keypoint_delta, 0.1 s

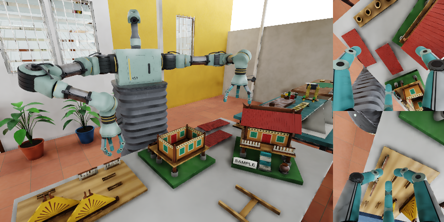R -260 426 666, 0 100 0, 54 0 -84, 29, tips 0 -23 147, 19 11 147, -19 11 147. L 423 268 958, 0 100 0, 61 0 -79, 134, tips 0 75 147, 65 -38 147, -65 -37 147. Base. Camera 530, -1 33 94, 100 2 0

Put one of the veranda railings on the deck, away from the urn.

R485518501499499495500500507t500500500i500500500m500500500 L500500500502500496497500503t500500500i499500500m500500500 B500500500
